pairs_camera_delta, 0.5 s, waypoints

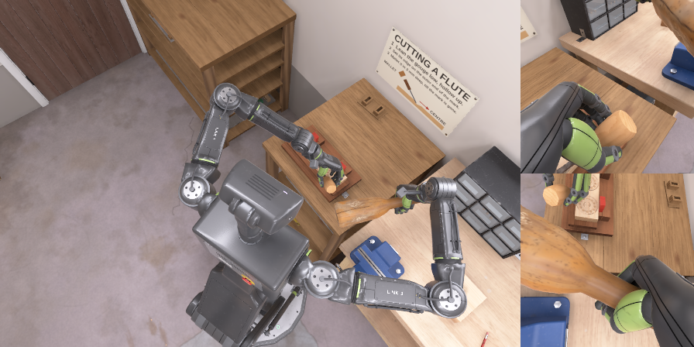R 462 124 1260, -8 76 65, -14 -65 75, 0, tips 14 46 120, 21 43 123, 4 44 123, -12 47 122, -27 47 108. L 260 38 1400, 6 78 63, -99 11 -5, 32, tips 12 -20 124, 20 -67 126, 4 -66 125, -12 -64 121, -27 -62 109. Base. Camera 2278, -2 -42 -91

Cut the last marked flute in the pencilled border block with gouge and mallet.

R: position x=-1 y=-1 z=-2 rotation rx=-0.1 ry=-1.1 rz=+0.5 thumb thumb_x=+14 thumb_y=+35 thumb_z=-22 index index_x=-4 index_y=-30 index_z=-22 middle middle_x=+1 middle_y=-10 middle_z=-6 little little_x=+0 little_y=-1 little_z=+0 | L: position x=-1 y=-4 z=-2 rotation rx=-0.8 ry=+2.3 rz=+1.7 grip=-15 thumb thumb_x=+3 thumb_y=-40 thumb_z=-14 index index_x=+0 index_y=+23 index_z=-8 middle middle_x=+0 middle_y=+10 middle_z=-4 ring ring_x=+1 ring_y=+5 ring_z=-2 little little_x=+0 little_y=-1 little_z=+0 | base forward=+0 left=+0 turn_left=+0.0
